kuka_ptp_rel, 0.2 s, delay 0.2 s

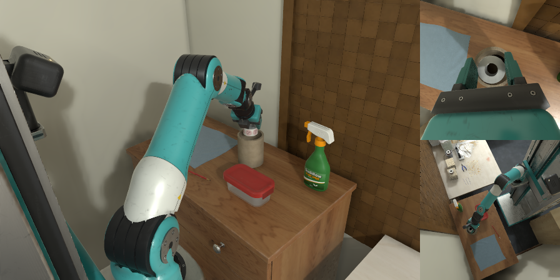R joints -27 48 80 0 11 0, 833 203 165, 59 29 -76, 45 -89 0, 51. Torso joints 760. Camera 71 -523 698, 54 68 -50, 76 -65 -7

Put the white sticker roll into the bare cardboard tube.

PTP_REL {A1 0.00, A2 1.31, A3 0.08, A4 0.00, A5 -1.39, A6 0.00}
GRIP(40.8)
